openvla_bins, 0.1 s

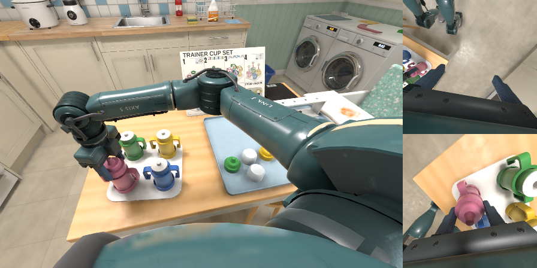R -260 98 487, 1 71 71, 13 -70 70, 60. L -429 163 60, 0 71 71, -85 37 -37, 110. Base. Head -32 45. Camera 529, 0 -71 -71

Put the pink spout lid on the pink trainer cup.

128 128 128 130 159 159 117 128 128 128 128 128 128 255 128 128 128 128 128
